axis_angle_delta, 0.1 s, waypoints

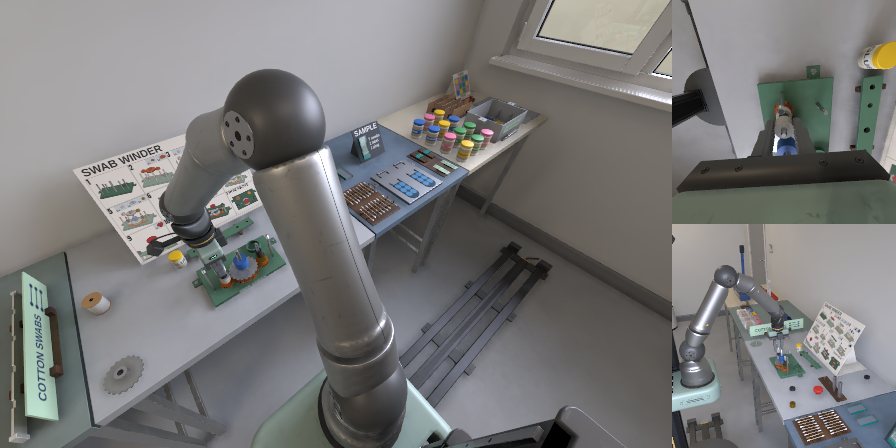R 490 87 88, 0 0 -100, 100 -1 0, 26. Base. Camera -6 99 675, 53 -43 -73, -64 -77 0

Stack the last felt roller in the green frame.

position: 0.0 0.0 0.0; rotation: 0.22 -0.26 0.94 0.3; gripper: 3.6
base: 0.0 0.0 0.0
